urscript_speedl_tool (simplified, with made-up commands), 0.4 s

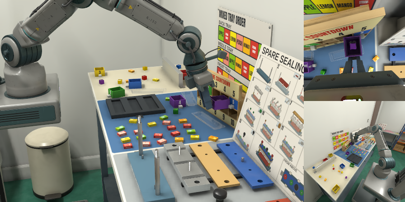R 165 476 1206, 27 96 7, 26 -1 -96, 13. Base. Camera 558, -1 36 93, 100 3 0

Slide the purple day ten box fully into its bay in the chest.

speedl(in_tool([0.019, 0.003, 0.014, 0.00, 0.00, 0.01]), a=5)
rq_move(240)
set_base([0.000, 0.000, -0.002])
